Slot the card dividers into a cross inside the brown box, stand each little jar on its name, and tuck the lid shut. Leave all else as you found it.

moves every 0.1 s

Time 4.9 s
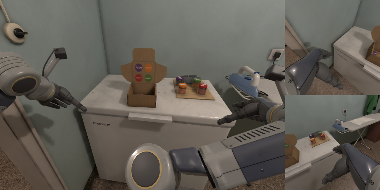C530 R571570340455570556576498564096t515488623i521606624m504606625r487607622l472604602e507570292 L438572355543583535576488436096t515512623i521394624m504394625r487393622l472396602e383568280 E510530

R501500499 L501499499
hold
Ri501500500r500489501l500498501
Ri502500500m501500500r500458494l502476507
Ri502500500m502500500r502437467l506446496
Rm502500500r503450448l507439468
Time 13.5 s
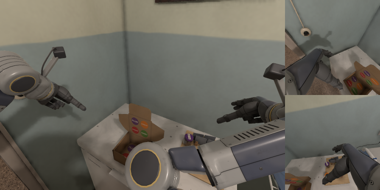C531 R570570341455570555576498565096t515488623i523606624m506606625r490540566l479539560e507570292 L437572354542583536577488437096t515512623i523394624m506394625r490460566l479461560e383568279 E509531

E472557
R502500499 E465573
E468566
E479543
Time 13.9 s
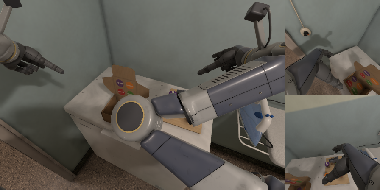C547 R554565350447570548566498575096t515488623i523606624m506606625r490540566l479539560e498565293 L421567346537583541585488448096t515512623i523394624m506394625r490460566l479461560e377563264 E501547

hold
hold
hold
hold
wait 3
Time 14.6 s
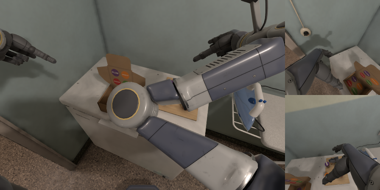C549 R552564352446570547564498576096t515488623i523606624m506606625r490540566l479539560e497564294 L418566344536583542586488450096t515512623i523394624m506394625r490460566l479461560e376562261 E500549

R502497500501500500500
R504491504502501498500e504503504
R506484509504501496500e508505508
R507477513507501495500e511508511
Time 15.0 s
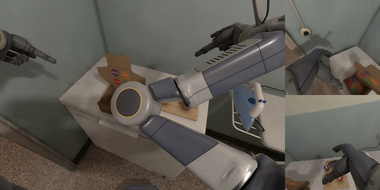C549 R553559355450570551565492576096t515488623i523606624m506606625r490540566l479539560e498565296 L418566344536583542586488450096t515512623i523394624m506394625r490460566l479461560e377562261 E500549

R508471516508502494500e513510513
R507466519509502492500e517510515
R504462522510501491500e520513517
R501461524510500489500e525516519
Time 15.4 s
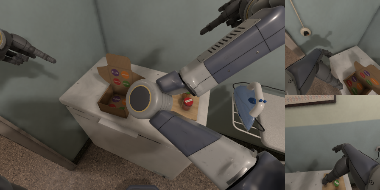C549 R555543365460568561564473572096t515488623i523606624m506606625r490540566l479539560e506569302 L418566344536583542586488450096t515512623i523394624m506394625r490460566l479461560e376562261 E500549

R497463526509499488500e530517520
R492469529507498488500e535519520
R487477533505498488500e538520518
R484490536502497488500e539520515
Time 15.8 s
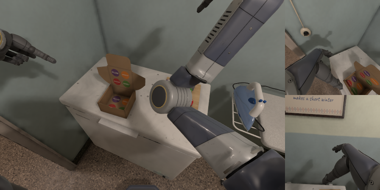C549 R551531380472569566555455570096t515488623i523606624m506606625r490540566l479539560e520577311 L418566344536583542586488450096t515512623i523394624m506394625r490460566l479461560e376562261 E500549

R483506539498496488500e543521513
R485522542494496489500e547522510
R489538542491497490500e547521506
R492550539489497489500e543519502 L502499499
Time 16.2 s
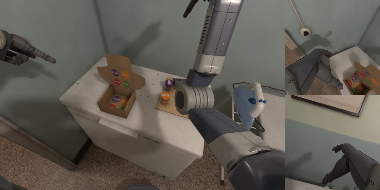C549 R544544398482580557543455578096t515488623i523606624m506606625r490540566l479539560e540585316 L418566344536583542586488450096t515512623i523394624m506394625r490460566l479461560e376562261 E500549

R493558534487495486500e537515500
R494563529487494482500e532512498
R497567524486494481500e529511496
R504570519486495481500e526509496
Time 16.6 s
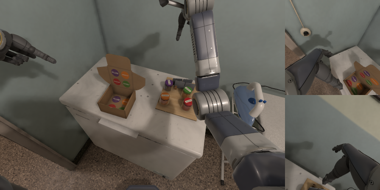C549 R543573410502593537525463590096t515488623i523606624m506606625r490540566l479539560e555591316 L418566344536583542586488450096t515512623i523394624m506394625r490460566l479461560e376562261 E500549

R513572514486496483500e524508496
R520572509485497485500e522506495
R525570504485498486500e520505495
R529566499487499488500e519505495
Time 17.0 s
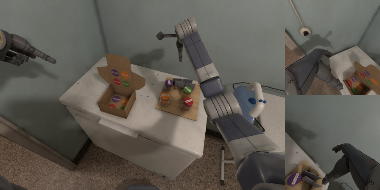C549 R552605413524596516515480597096t515488623i523606624m506606625r490540566l479539560e564594314 L418566344536583542586488450096t515512623i523394624m506394625r490460566l479461560e376562261 E500549

R532560495488500489500e517505495
R532552493489501491500e514503495
R531545491490501493500e512502496
R528537490492501494500e510502496
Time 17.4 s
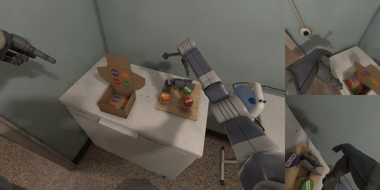C549 R567628410537593500514494599096t515488623i523606624m506606625r490540566l479539560e572596311 L418566344536583542586488450096t515512623i523394624m506394625r490460566l479461560e376562261 E500549

R524529491493501495500e507501497
R518521492495501496500e505500499
R512513494497501497500
R505506496
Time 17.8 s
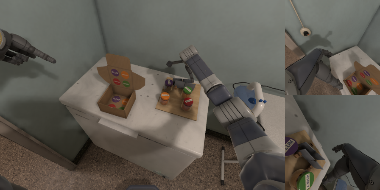C549 R574636407542591493516500599096t515488623i523606624m506606625r490540566l479539560e574596310 L418566344536583542586488450096t515512623i523394624m506394625r490460566l479461560e376562261 E500549

R501501498
hold
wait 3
R501498498
hold
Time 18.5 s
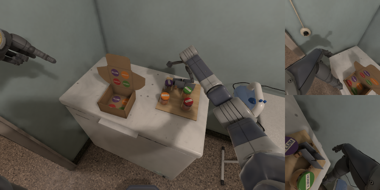C549 R574636407542591494515500599096t515488623i523606624m506606625r490540566l479539560e575597310 L418566344536583542586488450096t515512623i523394624m506394625r490460566l479461560e376562261 E500549

hold
hold
R500504501500499502500t500507501i500489501m500493500 L500503500500502501500t500493501i500511501m500508500
R500510504500498503500t500512501i500485501m500488500 L500507503501505502500t500488501i500515501m500512500
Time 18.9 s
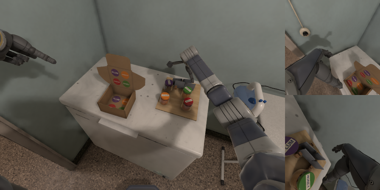C549 R574637408541591494514500599093t515492624i523598626m506602625r490540566l479539560e574597310 L418567344536584541585489448093t515508624i523402626m506398625r490460566l479461560e376562261 E500549

R498516508501498504500t500512501i501487500m500488500 L499512506502510504500t500488501i501513500m500512500
R497519511501497505500t500512500i501489500m500488500 L497517508502513505500t500488500i501511500m500512500
R498516509501497505500t500512500i500488500m500488500 L496520509502515506500t500487500i500512500m500512500
R499511506501498504500t500513500i500488500m500488500 L497521510503516506500t500487500i500512500m500512500
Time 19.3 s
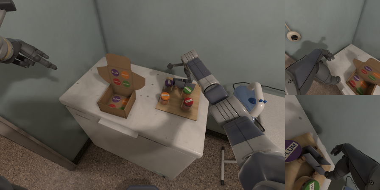C549 R572645412534594496511500599061t515508624i524582625m506586625r490540566l479539560e571596311 L417575348538585536573497431060t515492624i524418625m506414625r490460566l479461560e376571258 E500549

R500505502t500512500i500488500m500488500 L498520510503516506500t500488500i500512500m500512500e501519492
Rt500511500i500488500m500488500 L498520510503516506500t500489500i500512500m500512500
Rt500510500i500488500m500488500 L498521510503516506500t500490500i500511500m500512500
Rt500509500i500489500m500488500 L497522510503516506500t500491500i500505500m500511500
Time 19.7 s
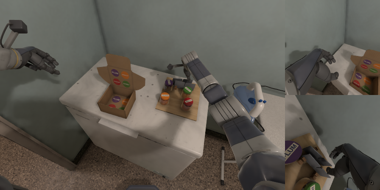C549 R572646413534594496510500599032t515521624i524567626m506571626r490540566l479539560e571596311 L415585353538588530553506416032t515478624i524432625m506430625r490460566l479461560e377580255 E500549

Rt500510500i500494500m500489500 L497521511503515506500t500492500i500504500m500505500
Rt500509500i500497500m500494500 L497521511502515506500t500497500i500502500m500503500
Rt500504500i500499500m500497500 L498520510502516507500i500501500
Ri500499500 L498520510503516507500t500495499i499503499m500504499r500500499l500500499e503510502
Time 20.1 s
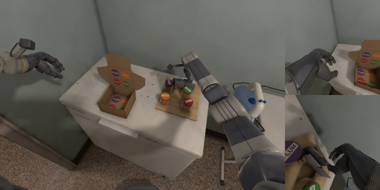C549 R572646413534594496510500599017t515530625i524562626m506563626r490540566l479539560e571596311 L414595358536590524530513406024t515474624i524435625m506434625r490460566l479461560e379587254 E500549

Rt500505499i499496499m500496499r500500499l500500499 L498521510503516506500t500498500i499500500m500501500r499500500e503509503
R501499499t500502500i500499500m500499500 L498521510503516506500i500499500
Ri500501500 L498520510503516506500
L498521510503516506500
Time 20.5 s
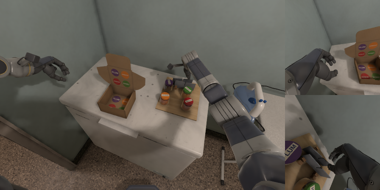C549 R572646413534594496510500599014t515532624i524561625m506561625r490540566l479539559e571596311 L412604363533593519505518402022t515472624i523434625m506435625r489460566l479461559e380591256 E500549

Rm500501500r500500501l500500501 L498521510503516507500r501500500
L498520510503516507500
L498520510502516506500
L499518509502514506500l500500501
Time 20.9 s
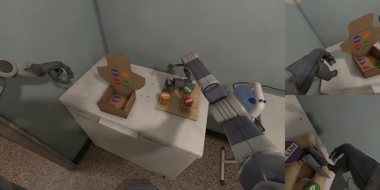C549 R572646413534594496510500599015t515532625i524562625m506562625r490540566l479539560e571596311 L411614368528595514479520404022t515472624i524434625m506435625r490460566l479461559e383595261 E500549

L499513506502511505500e504500511
L499508503502507503500e502498507
L500503501501503501500
hold
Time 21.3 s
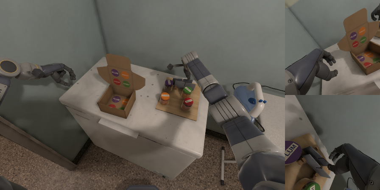C549 R572646413534594496510500599015t515532625i524562625m506562625r490540566l479539560e571596311 L410618370526596513470521407022t515472624i524434625m506435625r490460566l478461560e384595264 E500549

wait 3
L501499498
L501498497
hold
L501499499
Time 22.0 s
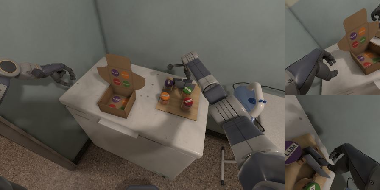C549 R572646413534594496510500599015t515532625i524562625m506562625r490540566l479539560e571596311 L410618369526596513470521407022t515472624i524434625m506435625r490460566l478461560e384595264 E500549

hold
hold
R501503498
R501508499
R500513499
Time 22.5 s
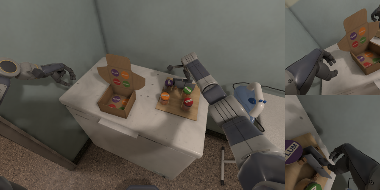C549 R572649413534594496510500599015t515532625i524562625m506562625r490540566l479539560e570596311 L410618369526596513470521407022t515472624i524434625m506435625r490460566l478461560e384595264 E500549

R500515499
R500514499
R501510498
R501505498
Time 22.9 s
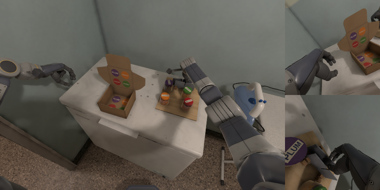C549 R572654413534594496510500599015t515532625i524562625m506562625r490540566l479539560e568597311 L410618369526596513470521407022t515472624i524434625m506435625r490460566l478461560e384595264 E500549

hold
hold
Rt500505500i500496500m500496500
Rt500506500i500495500m500495500
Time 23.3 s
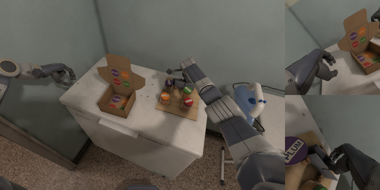C549 R572655413534594496510500599011t515534625i524560625m506560625r490540566l479539560e568597312 L410618369526596513470521407022t515472624i524434625m506435625r490460566l478461560e384595264 E500549

Rt500506500i500495500m500495500
Rt500505500i500495500m500495500
Rt500505500i500495500m500495500
Rt500505500i500494500m500495500
